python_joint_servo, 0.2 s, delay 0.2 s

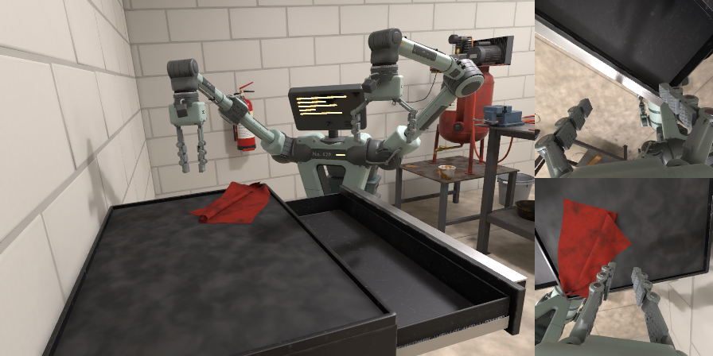R joints 127 9 -121 28 -52 107 -3, 683 -174 1080, 6 3 -100, 34 -94 -1, 33. L joints -19 140 48 87 137 -106 33, 458 266 1111, 0 0 -100, 0 -100 0, 116. Torso joints 232. Camera 1367 451 1291, -83 -49 -28, -49 87 -7
right.servo_j([2.210, 0.159, -2.109, 0.493, -0.903, 1.875, -0.059])
right.gripper.move(0.033)
left.servo_j([-0.332, 2.436, 0.834, 1.512, 2.393, -1.850, 0.579])
left.gripper.move(0.116)
torso.move(0.232)

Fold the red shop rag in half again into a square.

right.servo_j([2.186, 0.175, -2.108, 0.550, -0.915, 1.807, -0.030])
